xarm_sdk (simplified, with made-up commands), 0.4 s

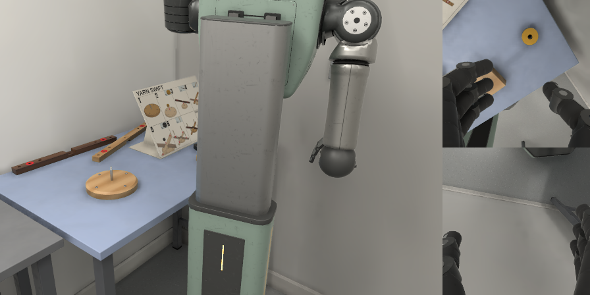R 367 -238 904, 1 0 -100, 0 100 0, 126, tips 0 -75 145, 23 74 147, 0 74 147, -23 74 147. L 571 174 998, 0 0 -100, 53 -85 0, 57, tips 0 41 145, 23 -34 147, 0 -34 147, -23 -34 147. Base. Camera -984 -241 1477, 88 28 -39, 33 -94 5
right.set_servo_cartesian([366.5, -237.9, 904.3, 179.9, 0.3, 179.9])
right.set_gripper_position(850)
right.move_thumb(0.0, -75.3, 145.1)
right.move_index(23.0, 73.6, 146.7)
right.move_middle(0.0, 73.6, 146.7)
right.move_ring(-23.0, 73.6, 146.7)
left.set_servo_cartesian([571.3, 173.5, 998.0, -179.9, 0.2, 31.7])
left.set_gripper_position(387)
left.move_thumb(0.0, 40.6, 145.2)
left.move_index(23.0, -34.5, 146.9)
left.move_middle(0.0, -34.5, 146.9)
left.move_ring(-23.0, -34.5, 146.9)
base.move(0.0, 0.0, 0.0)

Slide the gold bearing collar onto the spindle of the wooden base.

right.set_servo_cartesian([366.4, -237.7, 904.3, 179.9, 0.3, 179.9])
left.set_servo_cartesian([605.8, 169.8, 946.9, -180.4, -0.1, 40.1])
left.set_gripper_position(332)
left.move_thumb(0.0, 33.5, 144.7)
left.move_index(23.0, -31.6, 146.8)
left.move_middle(0.0, -31.6, 146.8)
left.move_ring(-23.0, -31.6, 146.8)
